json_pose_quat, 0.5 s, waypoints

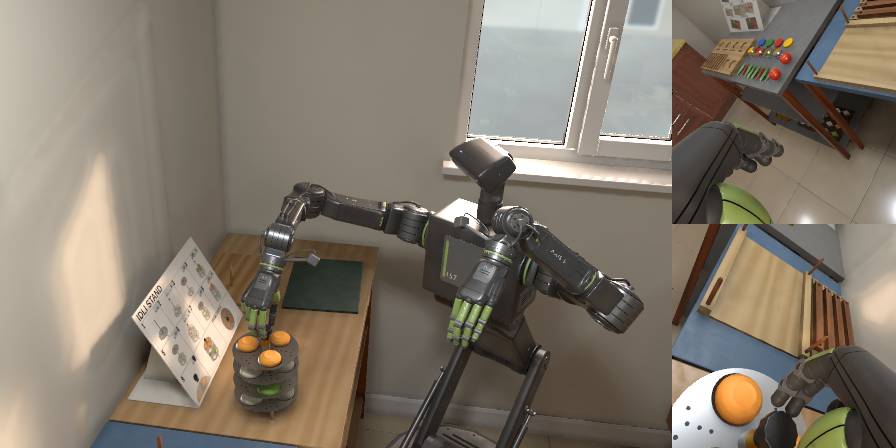R 588 -284 230, -1 0 -100, 96 27 -1, 38, tips 15 20 124, 24 74 125, 6 73 125, -10 40 66, -21 39 59. L 502 202 423, 0 0 -100, -100 0 0, 96, tips 15 12 123, 21 -106 124, 4 -106 125, -13 -107 122, -28 -104 102. Base. Camera 1535 669 1194, -70 -55 -45, -63 78 3
{"right": {"position": [0.588, -0.284, 0.230], "rotation": [0.003, -0.602, -0.798, 0.004], "gripper": 0.038, "thumb": [0.015, 0.020, 0.124], "index": [0.024, 0.074, 0.125], "middle": [0.006, 0.073, 0.125], "ring": [-0.010, 0.040, 0.066], "little": [-0.021, 0.039, 0.059]}, "left": {"position": [0.502, 0.202, 0.423], "rotation": [0.001, 0.707, -0.707, -0.001], "gripper": 0.096, "thumb": [0.015, 0.012, 0.123], "index": [0.021, -0.106, 0.124], "middle": [0.004, -0.106, 0.125], "ring": [-0.013, -0.107, 0.122], "little": [-0.028, -0.104, 0.102]}, "base": [0.000, 0.000, 0.000]}

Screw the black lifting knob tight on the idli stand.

{"right": {"position": [0.590, -0.286, 0.230], "rotation": [0.000, -0.216, -0.976, 0.002], "thumb": [0.015, 0.023, 0.124], "index": [0.024, 0.073, 0.125], "ring": [-0.010, 0.041, 0.066], "little": [-0.021, 0.039, 0.060]}, "left": {"position": [0.502, 0.203, 0.423]}}
